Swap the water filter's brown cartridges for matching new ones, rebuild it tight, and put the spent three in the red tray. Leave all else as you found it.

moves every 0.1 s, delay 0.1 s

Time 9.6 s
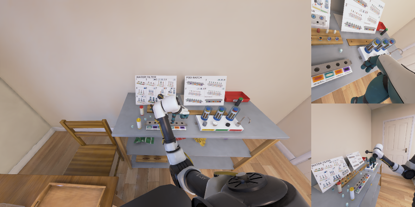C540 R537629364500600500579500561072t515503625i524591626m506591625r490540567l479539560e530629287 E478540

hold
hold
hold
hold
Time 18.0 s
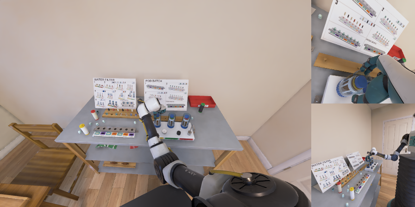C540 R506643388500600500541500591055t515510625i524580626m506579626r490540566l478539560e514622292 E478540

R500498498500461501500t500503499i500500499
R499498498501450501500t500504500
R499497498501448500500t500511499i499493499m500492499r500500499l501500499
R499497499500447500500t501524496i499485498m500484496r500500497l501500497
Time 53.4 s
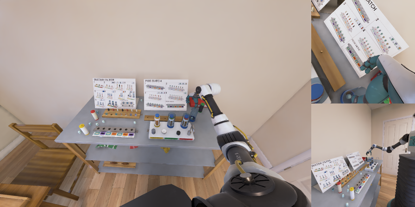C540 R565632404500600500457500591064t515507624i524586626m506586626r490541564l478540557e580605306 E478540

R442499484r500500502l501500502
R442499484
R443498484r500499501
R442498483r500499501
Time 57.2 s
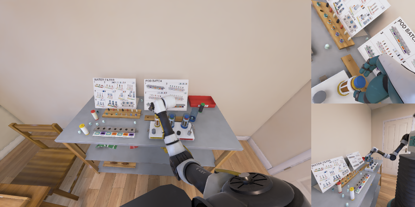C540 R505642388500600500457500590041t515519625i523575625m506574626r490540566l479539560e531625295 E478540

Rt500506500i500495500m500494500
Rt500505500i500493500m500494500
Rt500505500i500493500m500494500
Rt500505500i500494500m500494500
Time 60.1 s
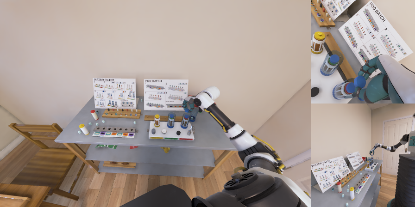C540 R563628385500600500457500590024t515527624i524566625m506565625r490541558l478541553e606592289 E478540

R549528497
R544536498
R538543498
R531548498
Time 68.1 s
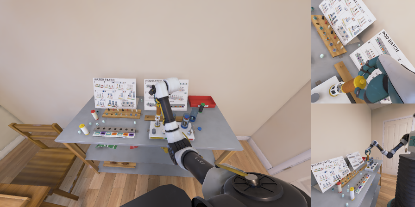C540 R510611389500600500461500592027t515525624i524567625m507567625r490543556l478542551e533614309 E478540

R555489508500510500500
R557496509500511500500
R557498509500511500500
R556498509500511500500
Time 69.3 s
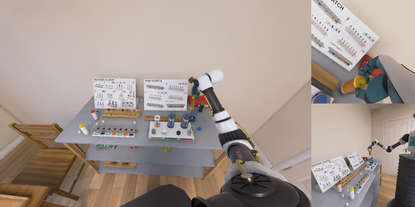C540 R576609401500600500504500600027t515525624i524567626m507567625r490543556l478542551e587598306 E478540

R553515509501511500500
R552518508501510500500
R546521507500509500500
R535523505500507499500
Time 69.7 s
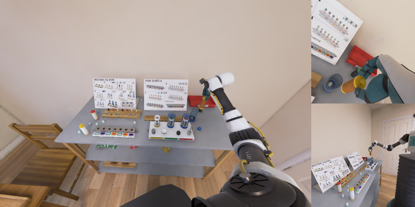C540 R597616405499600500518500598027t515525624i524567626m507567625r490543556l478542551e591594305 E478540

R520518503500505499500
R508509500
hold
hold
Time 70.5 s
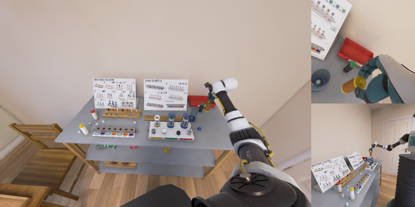C540 R605623406500600500523500597027t515525624i524567626m507567625r490543556l478542551e591595305 E478540

B497490505
B496486508
B495482510
B494478512
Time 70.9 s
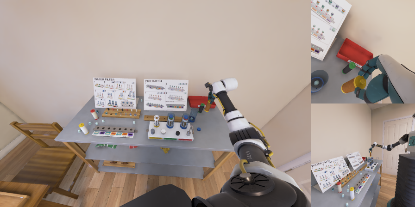C540 R606623407500600500523500597027t515525624i524567626m507567625r490543556l478542551e591595305 E478540

B493474513
B492470515
B491467517
B491464519
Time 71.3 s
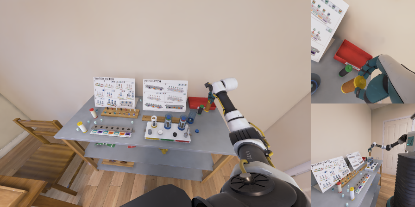C540 R606623407500600500523500597027t515525624i524567626m507567625r490543556l478542551e591595305 E478540

B490462520
R499498499 B489460521
B489458522
B489456524
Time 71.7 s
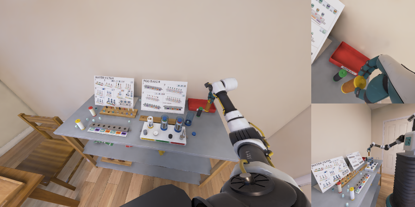C540 R605623407500600500523500597027t515525624i524567626m507567625r490543556l478542551e591595305 E478540

B488455524
B488455524
B488455524
B488455524
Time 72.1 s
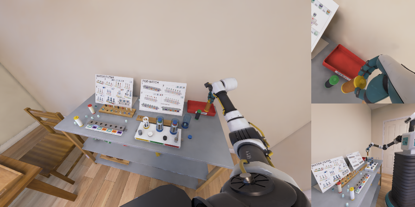C540 R605623407500600500523500597027t515525624i524567626m507567625r490543556l478542551e590595305 E478540

B488455524
B489457523
B489457522
B489459521
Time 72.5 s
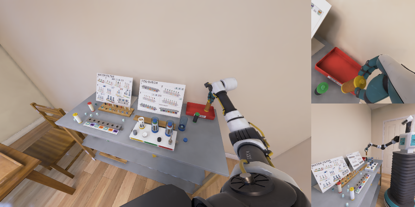C540 R605623407500600500523500597027t515525624i524567626m507567625r490543556l478542551e590595305 E478540

B489461520
B490464519
B491467518
B492471516
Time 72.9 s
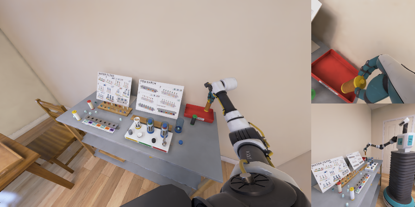C540 R605623406500600500523500597027t515525624i524567626m507567625r490543556l478542551e590595305 E478540

B493474514
B494477512
B495481510
B496485508
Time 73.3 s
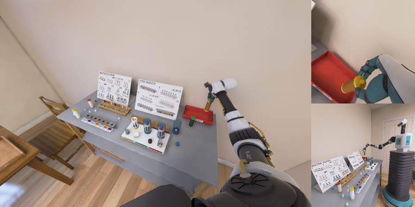C540 R605623406500600500523500597027t515525624i524567626m507567625r490543556l478542551e590595305 E478540

B497490506
B498494503
hold
hold
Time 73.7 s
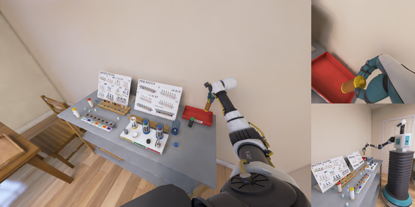C540 R605623406500600500523500597027t515525624i524567626m507567625r490543556l478542551e590595305 E478540

hold
hold
hold
R500515496
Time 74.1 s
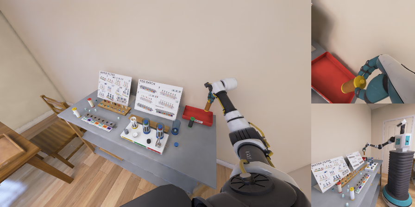C540 R605623407500600500523500597027t515525624i524567626m507567625r490543556l478542551e591595305 E478540

R499533494
R498549492
R499551494
R499549495
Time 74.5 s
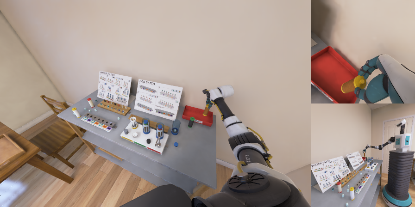C540 R605640405500600499523501597027t515525624i524567626m507567625r490543556l478542551e590601301 E478540

R499540497
R498529498
R499519499
R499509499
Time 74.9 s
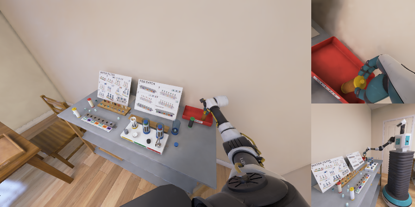C540 R605653404500600499523501597027t515525624i524567626m507567625r490543556l478542551e586605301 E478540

R499501499501500500500
hold
hold
hold
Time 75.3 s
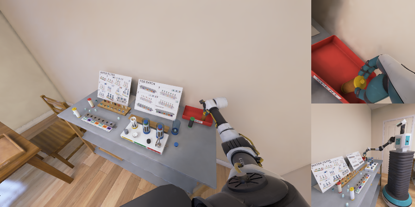C540 R605654405500600500523500597027t515525624i524567625m507567625r490543556l478542551e585605301 E478540

Rt500509498i500496499m499495498
R499499499500499500500t501500500i500500501m500499500
Rt500498500i500502500m500502500
R499496498500499500500t500496500i500504500m501505500
R498481498500500500500t500491500i500512499m500512500r500499502l500499501
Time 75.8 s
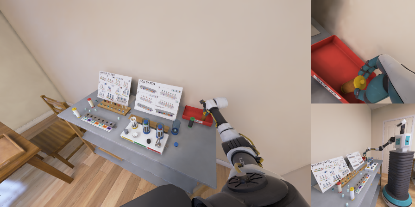C540 R605654404500600500522500597032t515522624i524569626m506569626r490543556l478542551e586605301 E478540

R496465499t500491500r500497503l501497503
R484460500500498500500t500495500i500506500m500506500r500498506l501498505
R470467499500495500500r500499504l501499503
R454481500500491500500t500501500l500500502
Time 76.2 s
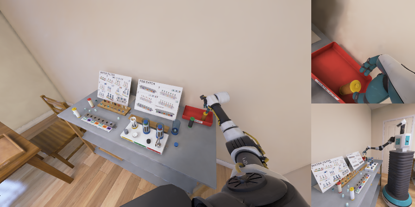C540 R599641405500600500520500598049t515515624i524579626m507579626r490541561l479539555e588603300 E478540

R445493501500489500500r500500502l500501503
R439501502500488500500
R439502501500488500500r500500502l500500503
R438501501500488500500r500500502
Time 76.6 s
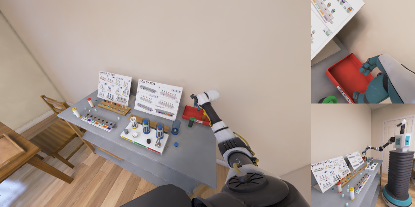C540 R577641405500600500504500600048t515515624i524578626m507579626r490541563l478540558e579609302 E478540

R440501501500488500500r500500502
R439501501500488500500r500500502
R440502501500488500500
R446501500500489500500
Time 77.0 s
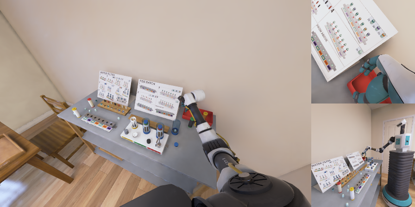C540 R554642406500600500488500599048t515515624i524578626m507579626r490540565l478539559e564615305 E478540

R454500500500491501500
R472499499500495501500
R489499499500498500500
hold
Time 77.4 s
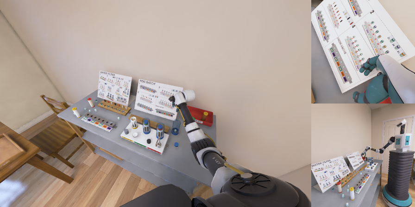C540 R542642406500600500480500598048t515515624i524578626m507579626r490540566l478539559e556616306 E478540

hold
hold
B501501501
B505504505
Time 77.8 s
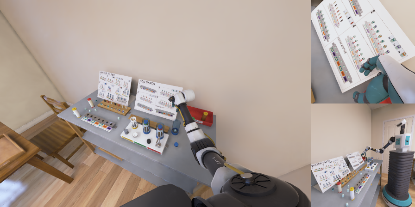C540 R542643406500600500480500598048t515515624i524578626m507579626r490540566l478539559e555616306 E478540

B511509511
R497498500 B517515517
B523521523
B528526528
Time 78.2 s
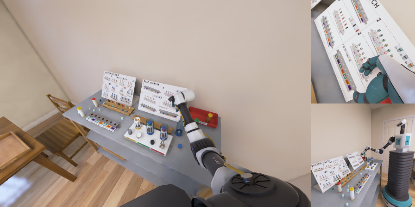C540 R541642406500600500480500598048t515515624i524578626m507579626r490540566l478539559e553616307 E478540

B533530533
B537533538
B541537543
B544540545
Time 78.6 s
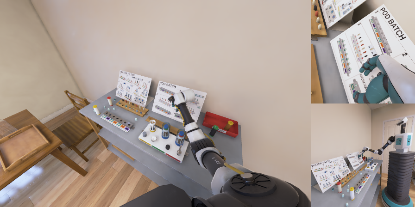C540 R541642406500600500480500598048t515515624i524578626m507579626r490540566l478539559e554616306 E478540

B546543548
B549545550
B549546551
B550547552
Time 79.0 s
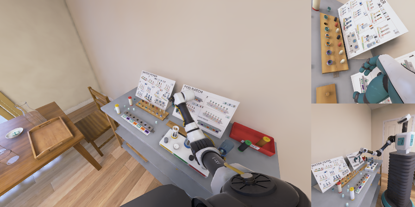C540 R541643406500600500480500598048t515515624i524578626m507579626r490540566l478539559e555616306 E478540

B550547552
B548545550
B547544549
B545542547
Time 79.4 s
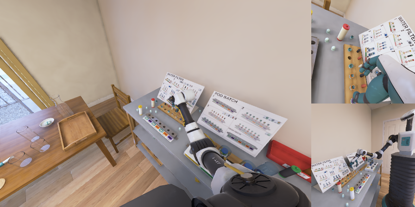C540 R542643406500600500480500598048t515515624i524578626m507579626r490540566l478539559e555616306 E478540

B542538543
B539536540
B535532536
B530527531
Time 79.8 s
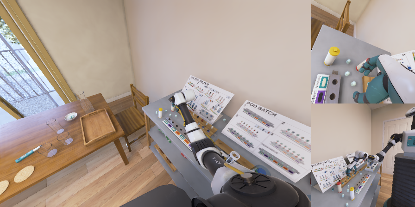C541 R542643406500600500480500598048t515515624i524578626m507579626r490540566l478539559e556616305 E478540

B525522526
B520517520
B515513514
B508507508
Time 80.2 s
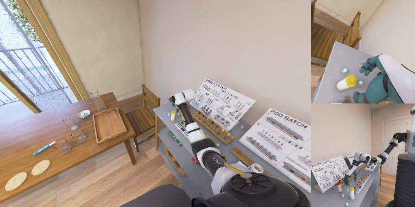C541 R543643406500600500480500598048t515515624i524578626m507579626r490540566l478539559e557616305 E478540

hold
hold
hold
hold
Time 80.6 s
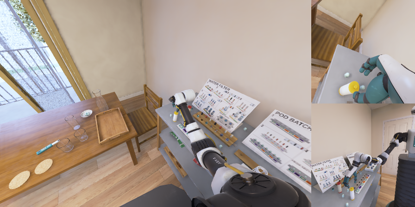C540 R542642406500600500480500598048t515515624i524578626m507579626r490540566l478539559e556616306 E478540

hold
R500510500
R504520501
R506525500
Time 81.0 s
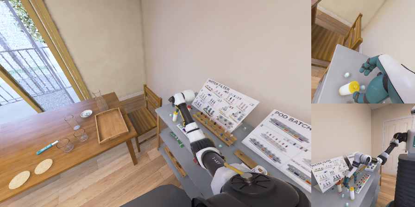C540 R543647406500600500479500598048t515515624i524578626m507579626r490540566l478539559e556617305 E478540

R503520499
R501516498
R499511498
R499506499
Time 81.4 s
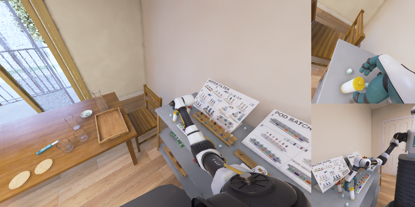C540 R543654407500600500480500598048t515515624i524578626m507579626r490540566l478539559e555618304 E478540

hold
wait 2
Rt500505500i500494500m500494500
hold
Rt500505500i500494500m500494500
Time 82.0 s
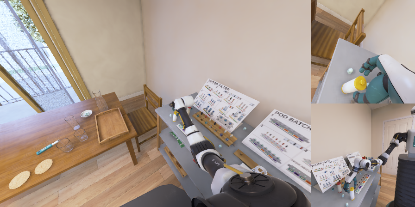C540 R543655407500600500480500598043t515518624i524575626m507575626r490540566l478539559e555618304 E478540

Rt500504500i500494500m500494500
Rt500504500i500494500m500494500
Rt500504500i500494500m500494500
Rt499504500i500494500m500494500
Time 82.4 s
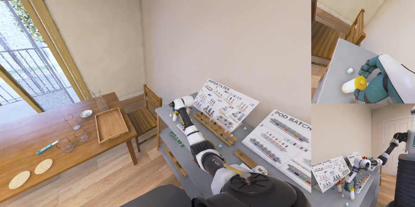C540 R543655407500600500480500598031t516522624i524567626m507568626r490540566l478539559e555618304 E478540

Rt499500500i500493500m500499500
Rt500506499i499497499m499497499
Rt501514497i499496498m499494497r500500498l501500498
Rt502520495i498494497m499492496r500500497
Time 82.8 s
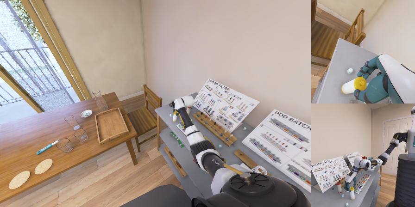C540 R544655407500600500480500598029t515522625i524564626m506566626r490540566l478539559e555618304 E478540

Rt502515496i499494498m500494497l501501497
Rt502515497i499493498m500493498r500500497
Ri499492498m500492498r500500497l501500498
Rt501515497l500500498
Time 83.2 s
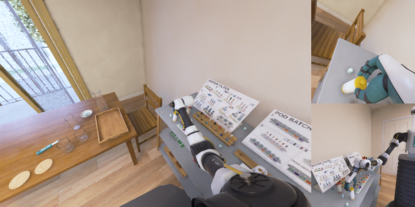C540 R543655407500600500480500598027t515524624i524565625m506566625r490540562l479540556e555618304 E478540

R499493498t501516496r500500497l500500498
R499485498500501500500i499492498m500492497l500500498
R499474499500502500500t501517496r499501497l500501498
R500465499500502500500i498491498m500491497l500501498
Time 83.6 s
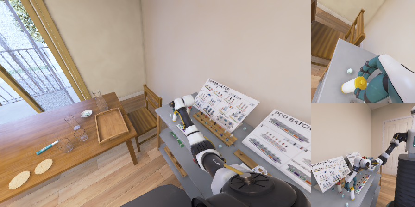C540 R543652407500600500480500598027t515524624i524565625m506566626r491540559l479540553e555618305 E478540

R500458499500502499500t501518496
R500453499500503499500i498491497r500501499l500501499
R499450499500503500500l500501499
R499449499500503500500
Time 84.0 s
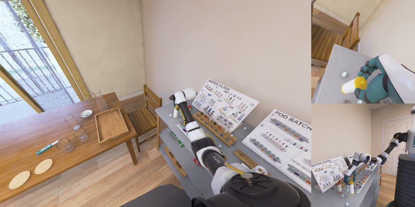C540 R543636407501600500484500599027t515524625i524564626m506566626r490542557l478541552e556614309 E478540

R499452499500503500500t502519495m500491496r500501499
R499457499500503500500i499491497m500490496
R499470498t502520494i499490497
R500483498
